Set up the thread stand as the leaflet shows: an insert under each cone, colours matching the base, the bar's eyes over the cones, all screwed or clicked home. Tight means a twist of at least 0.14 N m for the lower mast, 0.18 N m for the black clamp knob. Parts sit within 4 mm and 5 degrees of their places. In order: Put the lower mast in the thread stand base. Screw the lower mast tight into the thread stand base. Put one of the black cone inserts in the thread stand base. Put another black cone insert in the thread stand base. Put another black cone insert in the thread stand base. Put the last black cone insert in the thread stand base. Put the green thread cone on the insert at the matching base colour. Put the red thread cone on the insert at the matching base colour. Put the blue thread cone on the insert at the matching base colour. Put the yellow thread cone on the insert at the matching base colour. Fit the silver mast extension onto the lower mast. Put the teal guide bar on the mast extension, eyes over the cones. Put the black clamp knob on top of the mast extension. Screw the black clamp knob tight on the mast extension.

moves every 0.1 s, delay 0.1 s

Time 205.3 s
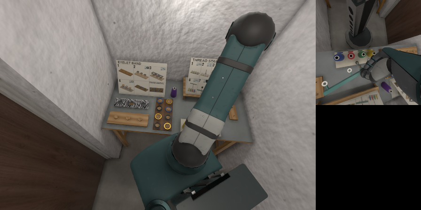C559 R585689366555580525427560467008t515536623i521559624m504560625e556551331

R499501511500560500500
R502501511500561500500
R505501510500560500500
R507501509500560500500m500496498
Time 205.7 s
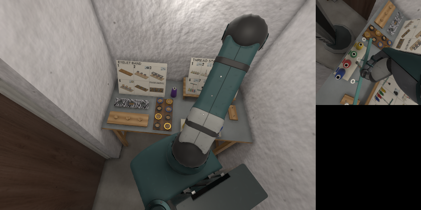C559 R584689368554580473428560535009t515536623i521559625m504560626e557555334

R508501507501560500500
R510501505501560500500
R511501503500560500500i499497499
R511501500500560500500
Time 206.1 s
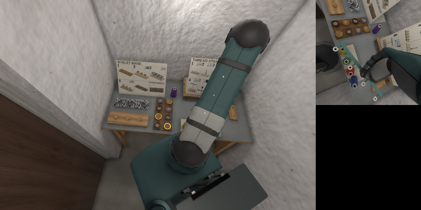C559 R586689369513580441483560578008t515536623i521559625m504559625e562558334

R511501498500561500500
R510501495500560500500i500497499
R508501493500560500500
R507501492500560500500
